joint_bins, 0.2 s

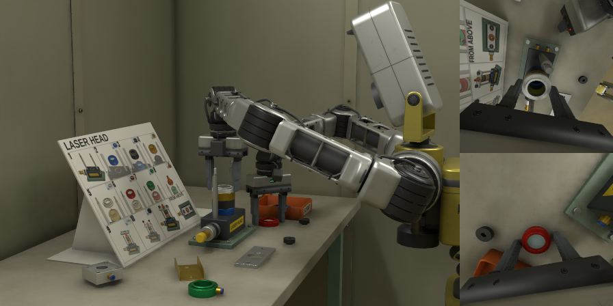R joints 108 40 -105 106 -78 83 -70, 423 -148 14, 0 0 -100, 72 70 0, 66. L joints 114 8 -98 66 113 -96 -34, 492 11 131, 0 0 -100, -100 2 0, 56. Torso joints 229. Base. Camera -50 1498 441, 33 -93 -14, -94 -33 0

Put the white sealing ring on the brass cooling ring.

128 128 128 128 128 128 128 43 128 128 128 129 128 128 128 152 128 128 128 128
